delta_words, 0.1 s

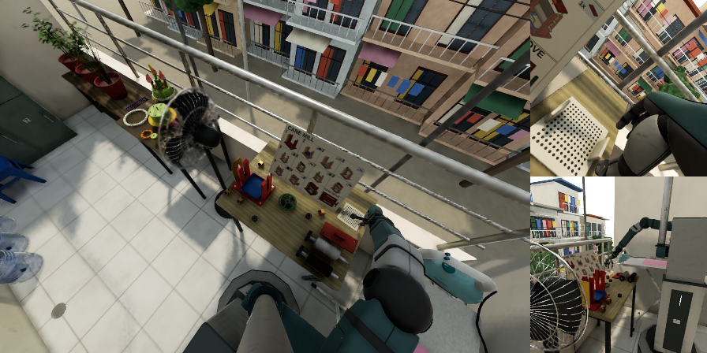R 474 841 240, 4 100 -3, 64 0 77, 35, tips 15 12 124, 15 82 126, 6 43 74. Base. Head 125 61. Camera 895, 0 87 49, 100 0 0

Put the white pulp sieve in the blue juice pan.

R down 1 tipaway 0 close 1t500502500i500498500m500500500 B500500500 E500500
